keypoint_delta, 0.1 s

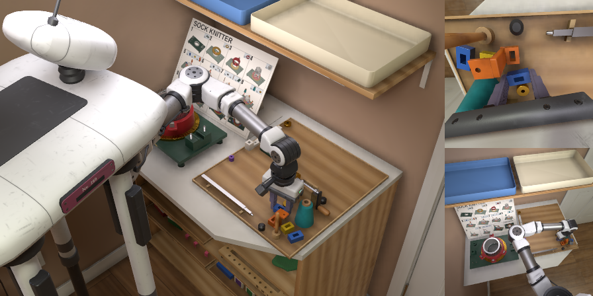R 148 1146 1037, 0 100 0, -80 0 60, 39. Base. Camera 1179, -1 66 75, 100 2 0

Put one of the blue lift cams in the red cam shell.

R488472511469500525530500476 B500500500
